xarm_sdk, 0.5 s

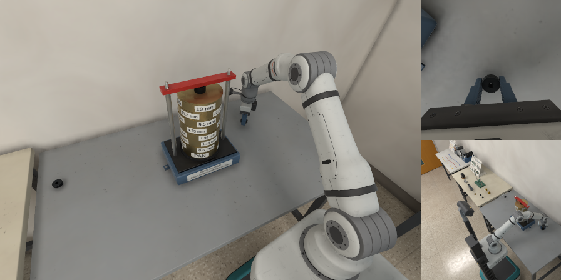R 678 -185 800, 0 0 -100, 68 -73 0, 32. Base. Camera 68 422 1489, 59 -40 -70, -53 -85 3
arm.set_servo_cartesian([678.3, -184.8, 799.5, -180.0, 0.1, 42.9])
arm.set_gripper_position(251)
base.move(0.0, 0.0, 0.0)

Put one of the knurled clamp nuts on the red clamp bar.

arm.set_servo_cartesian([677.8, -181.8, 821.1, -179.9, 0.2, 44.4])
arm.set_gripper_position(112)
